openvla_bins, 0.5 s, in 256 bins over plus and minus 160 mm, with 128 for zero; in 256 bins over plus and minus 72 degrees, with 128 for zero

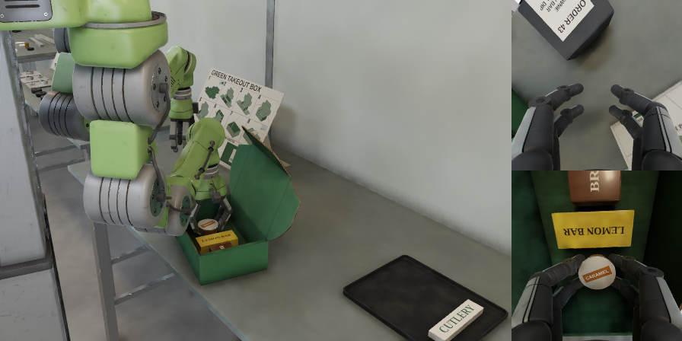R -124 145 1318, -1 91 42, -92 16 -36, 32, tips 19 -24 146, 18 24 146, -18 25 146, -18 -24 146. L -221 -79 1537, -2 91 42, 9 -42 90, 40, tips 18 28 146, 18 -28 147, -18 -28 146, -18 28 147. Base. Camera 1522, 1 -91 -42

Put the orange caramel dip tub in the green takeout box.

128 128 128 128 128 128 77 128 122 129 128 137 130 128 137 130 128 119 130 128 128 128 128 128 128 81 128 128 128 128 128 128 128 128 128 128 128 128 128 128 128
